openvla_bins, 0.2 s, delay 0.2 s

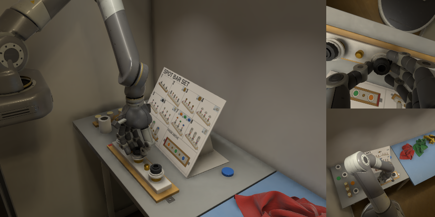R -89 141 1014, 2 89 45, -74 -29 61, 35, tips 0 -27 176, 30 21 177, 0 31 179, -30 21 177. Camera 664, -2 -90 -45

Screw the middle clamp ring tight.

128 128 128 127 72 100 82 128 123 128 128 133 129 128 127 128 128 133 129
